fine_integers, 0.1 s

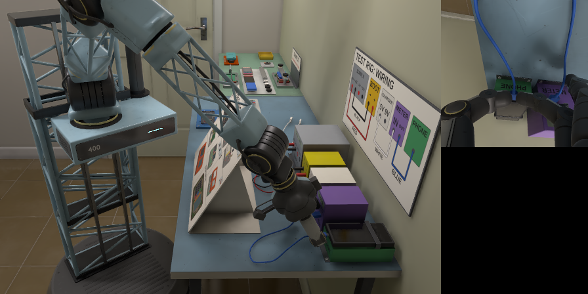R 762 267 58, 27 44 -86, -86 51 -1, 5, tips 0 -16 159, 30 94 176, 0 12 161, -30 94 176. Base. Camera 1170 -339 683, -70 53 -49, 60 80 1
76214,26660,5806,-13067,23008,3493,496,0,-1610,15877,3034,9438,17621,0,1216,16126,-3034,9438,17642,0,0,0

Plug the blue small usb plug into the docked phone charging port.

76345,26771,5843,-13027,23030,3483,0,0,-817,15392,3034,9515,17628,0,-91,15395,-3034,9415,17653,-2,1,-1
